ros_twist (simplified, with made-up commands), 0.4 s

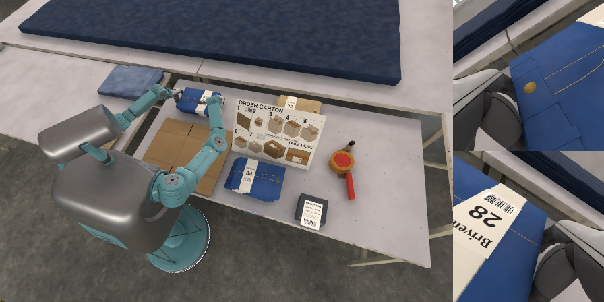R 739 -132 778, 1 20 -98, 100 -8 -1, 64, tips 10 8 124, 19 87 125, 4 87 125. L 739 114 778, 1 -20 -98, -100 -10 1, 64, tips 10 -8 124, 18 -86 125, 4 -86 126. Base. Camera -71 -587 1850, 43 25 -87, 32 -94 -11

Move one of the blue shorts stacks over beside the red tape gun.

right_twist: {linear: {x: 0.001, y: 0.004, z: 0.050}, angular: {x: 0.00, y: 0.00, z: 0.00}}
right_gripper: {position: 0.065}
right_thumb: {thumb_x: 0.012, thumb_y: 0.001, thumb_z: 0.001}
right_index: {index_x: 0.000, index_y: 0.000, index_z: 0.000}
right_middle: {middle_x: 0.000, middle_y: 0.000, middle_z: 0.000}
left_twist: {linear: {x: -0.001, y: -0.006, z: 0.049}, angular: {x: 0.00, y: 0.00, z: 0.00}}
left_gripper: {position: 0.064}
left_thumb: {thumb_x: 0.011, thumb_y: 0.000, thumb_z: 0.001}
left_index: {index_x: 0.003, index_y: 0.002, index_z: -0.001}
left_middle: {middle_x: 0.000, middle_y: 0.000, middle_z: 0.000}
cmd_vel: {linear: {x: 0.000, y: 0.000}, angular: {z: 0.000}}
